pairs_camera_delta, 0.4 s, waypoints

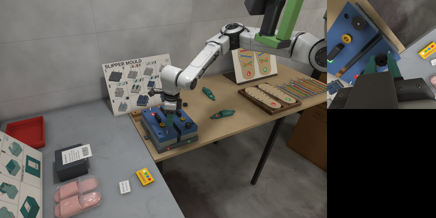R 30 54 946, -1 81 58, -12 58 -81, 29. Base. Camera 717, 1 -81 -58

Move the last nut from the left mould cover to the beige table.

position x=+60 y=-62 z=+77 rotation rx=-0.8 ry=+34.8 rz=+24.7 grip=-9 | base forward=+0 left=+0 turn_left=+0.0
